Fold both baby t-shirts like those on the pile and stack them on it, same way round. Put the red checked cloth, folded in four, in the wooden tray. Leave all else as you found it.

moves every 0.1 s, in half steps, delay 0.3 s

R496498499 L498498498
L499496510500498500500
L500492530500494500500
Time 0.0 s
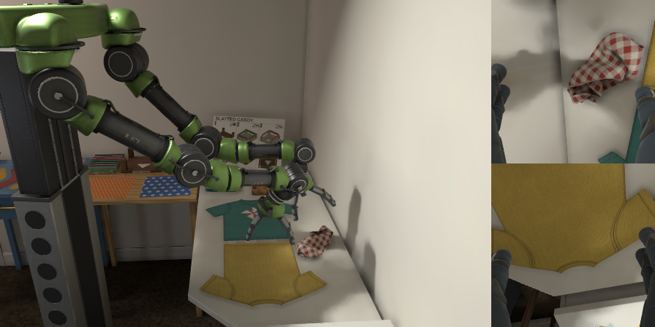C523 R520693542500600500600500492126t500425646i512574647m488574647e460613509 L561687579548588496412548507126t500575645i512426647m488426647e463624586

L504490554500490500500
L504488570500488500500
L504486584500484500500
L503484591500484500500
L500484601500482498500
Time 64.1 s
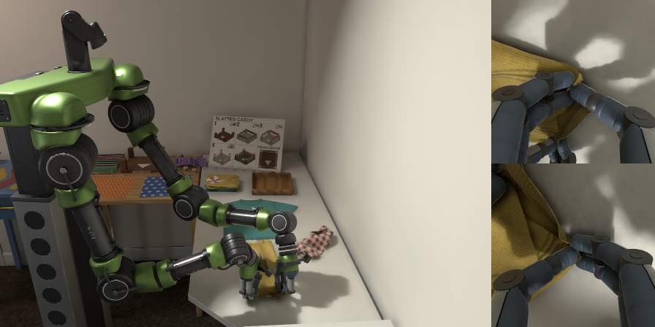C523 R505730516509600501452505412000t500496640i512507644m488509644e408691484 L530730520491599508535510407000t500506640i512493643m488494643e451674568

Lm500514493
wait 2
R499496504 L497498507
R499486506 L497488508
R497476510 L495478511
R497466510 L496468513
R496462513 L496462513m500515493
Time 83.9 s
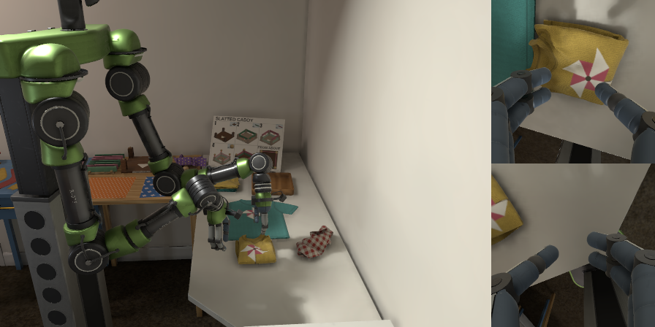C523 R481687524512599503469507405029t500476646i512523647m488523647e392665482 L513700572497598520515520403046t500532646i512469647m488469647e428660588

R490504429496498503500 L489524453506504499500i500499500
R492502441496498503500 L492520461504504499500
R494502458 L494514475
hold
L497502496500500500500
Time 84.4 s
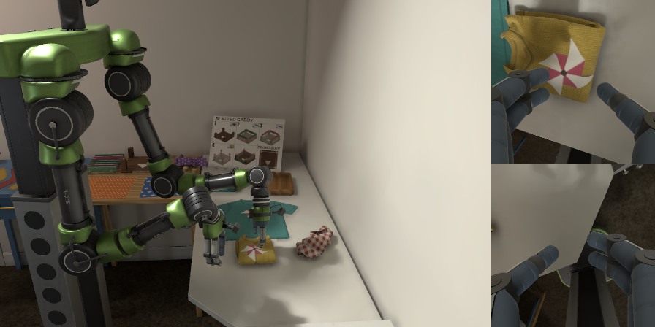C523 R479688506509600502471505404029t500476646i512523647m488523647e388665481 L511706561497597525511525404049t500534646i512468647m488468647e428660585

hold
R498498500
hold
hold
hold
L498498502
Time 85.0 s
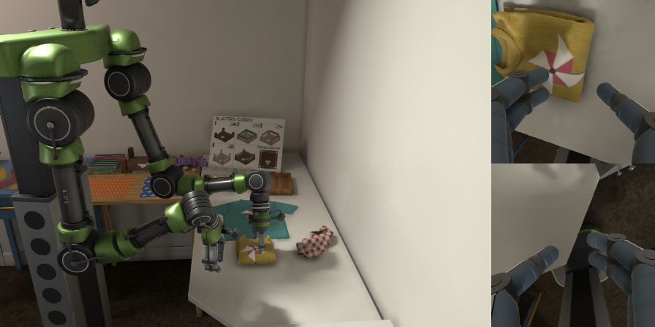C523 R478688501508600501472503404029t500476646i512523647m488523647e388665481 L511708558497597526510526404049t500534646i512467647m488468647e428660584

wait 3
L496508503i500501500
L497518505t500499500m500501500
L495528507498502500500t500495499i500503499m500504499
L495534509t500497500i500503500m500503500
L495540511t500495499i500504499m500504499
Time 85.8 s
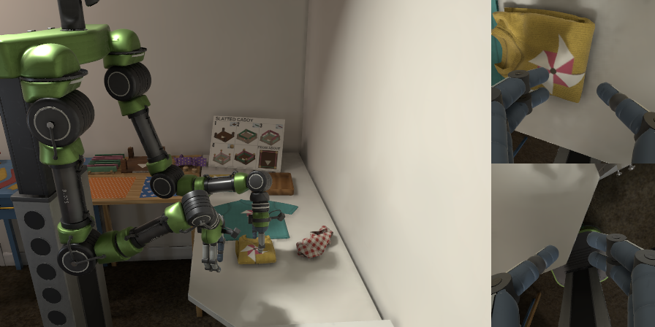C523 R478688501508600501472503404029t500476646i512523647m488523647e388665481 L511709558497597526510526404049t500534646i512468647m488468647e428660584

L495544511498502498500t500499500i500503500m500502500
L493546511498502498500t500496499m500503499
L493546511498504498500t500499500i500502500m500502500
L493546511t500496500i500502500m500503500
L495542509498502498500t500499501m500501501
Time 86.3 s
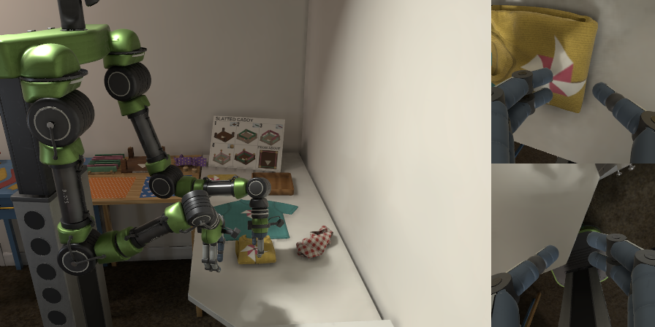C523 R478688501508600501472503404029t500476646i512523647m488523647e388665481 L510716560497597525509525404040t500529645i512472646m488472646e427661585

L495538509t500497500i500503500m500502500
L495530507498502500500t500501500i500501500m500500501
L497520505498502500500t500501500
hold
hold
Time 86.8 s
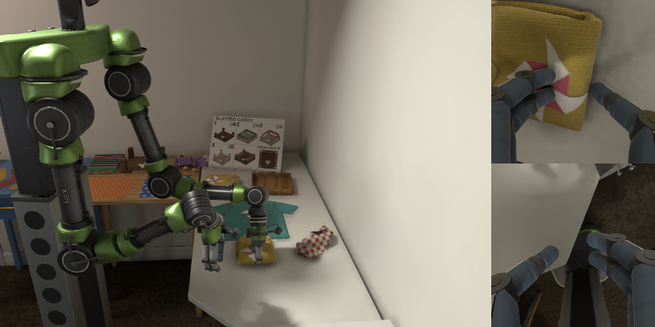C523 R478688501508600501472503404029t500476646i512523647m488523647e388665481 L509725562498597524508524403034t500526645i512474646m488474647e425661585

Lm500500499
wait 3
L498500500
L498504502
L498506502
L498508502
L498508502
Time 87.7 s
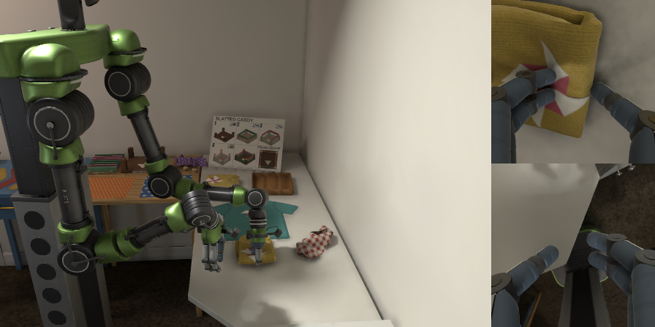C523 R478688501508600501472503404029t500476646i512523647m488523647e388665481 L509727562498597523507523403035t500527645i512475646m488474646e425661586

L498510502
hold
L499508504
L499506504t500502501
hold
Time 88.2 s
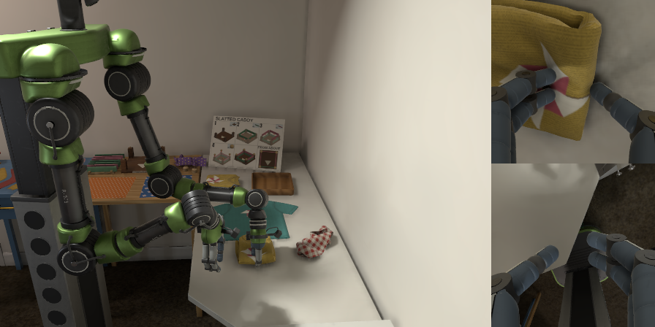C523 R478688501508600501472503404029t500476646i512523647m488523647e388665481 L509728562498597522507523403035t500526645i512474646m488474646e425661586

Lt500498500i500502500m500502500
L497506507t500492498i500507499m500507499
L497506508t500483494i500514496m500514496
L497504508t500475489i500520493m500521493
L497500507t500478490i500519493m500519493
L497500507t500488496i500512497m500513497
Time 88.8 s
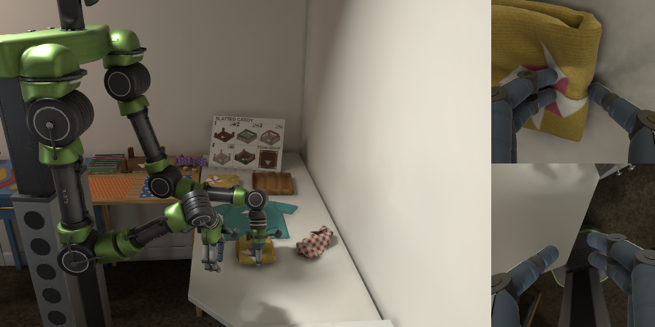C523 R478688501508600501472503404029t500476646i512523647m488523647e388665481 L509729563498597522507522403027t500521644i512478646m488477646e425661586

L497502507t500495500i500507499m500508499
L499504506t500497501i500505500m500506500
L499506506t500496500
L497506507t500496500i500504500m500505499
L497506508t500495499i500505499m500506498
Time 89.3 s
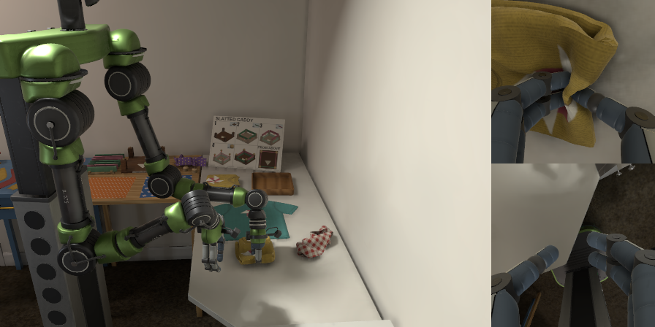C523 R478688501508600501472503404029t500476646i512523647m488523647e388665481 L509729564498597523507523403000t500506639i512491643m488490643e425661586

L497504508t500496499
L497504508t500490496i500509496m500510496
hold
L497506507t500485492i500514494m500515494
L497506507t500483491i500515493m500517493
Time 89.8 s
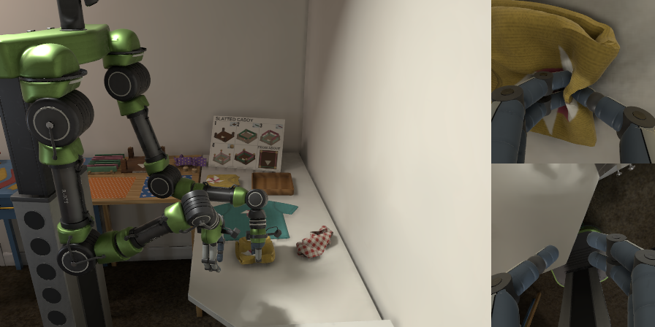C523 R478688501508600501472503404029t500476646i512523647m488523647e388665481 L509729565498597523507523403000t500506641i512491644m488490644e425661586

L495504509i500516493
hold
L497506507
L497506505m500517492
L497506505t500482490
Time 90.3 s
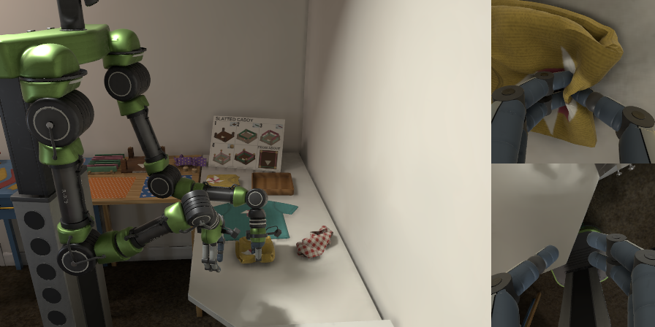C523 R478688501508600501472503404029t500476646i512523647m488523647e388665481 L509729566498597523507523403000t500505641i512492644m488491644e425661587

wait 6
L498494502504500499500
L496486503506500501500
L496478503510500501500
L494468503512500500500
L496460501516502500500
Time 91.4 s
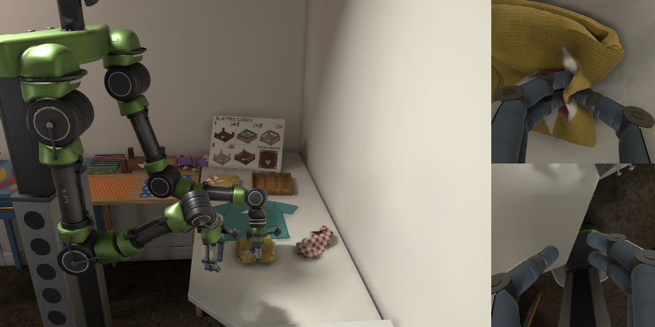C523 R478688501508600501472503404029t500476646i512523647m488523647e388665481 L509729567498597524507524403000t500505641i512493644m488491644e425661587

L496456501516502500500
L496452501518502501500
L496450501520502501500
L498448502520502501500
L498446502520500501500
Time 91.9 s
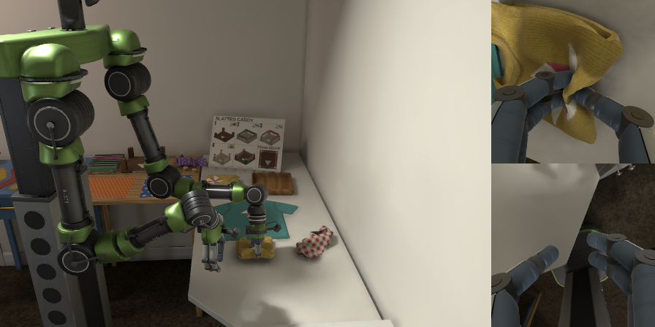C523 R478688501508600501472503404029t500476646i512523647m488523647e388665481 L509722567498594533506533406000t500505641i512493644m488491644e424661586

L498444502522500501500
L496442501522502501500
L496442501522502501500
L496442501522502501500
L496444501522502501500m500518492
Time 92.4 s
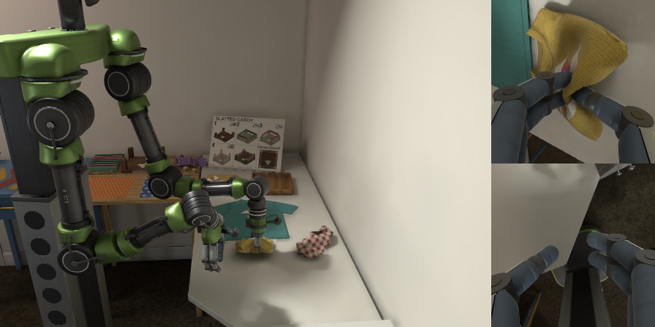C523 R478688501508600501472503404029t500476646i512523647m488523647e388665481 L508712568498589546505546411000t500505641i512493644m488491644e426661584

L496444503523502503500
L496446503523502503500
L496446503520500501500i500516492
L496450503520500501500
L496452503518500501500
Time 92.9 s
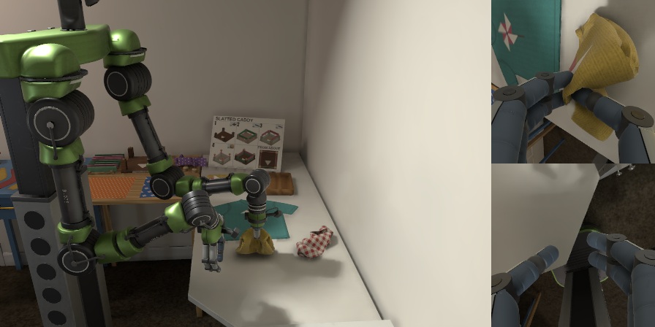C523 R478688501508600501472503404029t500476646i512523647m488523647e388665481 L508700568498580559503559420000t500505641i512493644m488491645e429660581

L496456503518502501500
L496458501516502500500
L496462501514502500500
L498468500512500500500
L498478502
